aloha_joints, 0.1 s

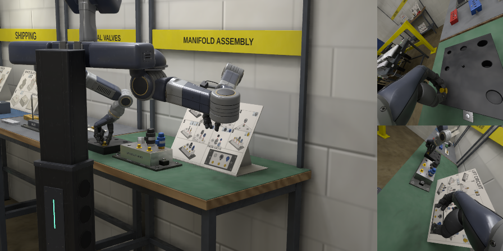R joints 94 82 -79 110 109 -75 -40, 374 -314 199, -1 0 -100, 59 81 0, 43, tips 15 18 124, 24 75 125, 6 76 125, -10 40 66, -22 39 59. L joints 29 93 -120 75 81 -93 149, 508 292 54, 0 0 -100, 20 -98 0, 8, tips 15 -32 125, 24 -55 126, 6 -56 125, -10 -40 66, -21 -39 59. Torso joints 663. Base. Camera -1443 -1138 571, 88 45 -18, 45 -89 0
[0.507, 1.618, -2.097, 1.314, 1.406, -1.619, 2.597, 0.09, 0.015, -0.032, 0.125, 0.024, -0.055, 0.126, 0.006, -0.056, 0.125, -0.010, -0.040, 0.066, -0.021, -0.039, 0.059, 1.642, 1.426, -1.372, 1.912, 1.905, -1.306, -0.695, 0.45, 0.015, 0.018, 0.124, 0.024, 0.075, 0.125, 0.006, 0.076, 0.125, -0.010, 0.040, 0.066, -0.022, 0.039, 0.059, 0.663, 0.000, 0.000, 0.000]

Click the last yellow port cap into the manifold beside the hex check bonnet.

[0.518, 1.651, -2.070, 1.335, 1.423, -1.649, 2.588, 0.00, 0.016, -0.046, 0.121, 0.023, -0.052, 0.124, 0.006, -0.049, 0.123, -0.010, -0.040, 0.063, -0.021, -0.039, 0.056, 1.643, 1.425, -1.371, 1.912, 1.906, -1.306, -0.696, 0.44, 0.015, 0.018, 0.124, 0.024, 0.075, 0.125, 0.006, 0.076, 0.125, -0.010, 0.040, 0.066, -0.021, 0.039, 0.058, 0.663, 0.000, 0.000, 0.000]
